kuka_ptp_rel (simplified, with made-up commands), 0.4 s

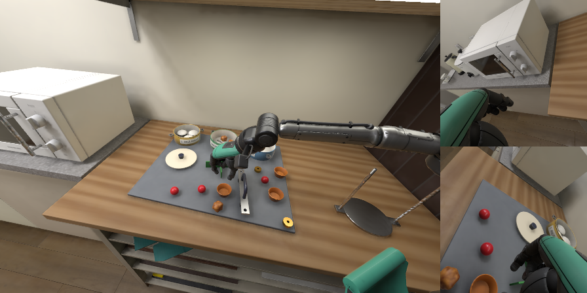R joints 115 72 -112 124 77 -48 17, 468 -190 89, 2 -7 -100, 77 63 -3, 20, tips 15 23 124, 15 71 125, 6 43 74, -10 40 66, -21 39 59. L joints 100 84 -53 124 84 -97 46, 418 331 313, 0 0 -100, -98 -17 0, 96, tips 15 12 123, 21 -106 124, 4 -106 125, -13 -107 122, -28 -104 102. Torso joints 223. Base. Camera 150 -34 459, 74 -32 -59, -36 -93 5

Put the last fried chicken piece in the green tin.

R: PTP_REL {A1 -4.18, A2 2.72, A3 0.06, A4 5.86, A5 6.04, A6 4.35, A7 -14.64}
L: PTP_REL {A1 -0.05, A2 -0.03, A3 -0.05, A4 0.04, A5 -0.06, A6 0.03, A7 0.06}
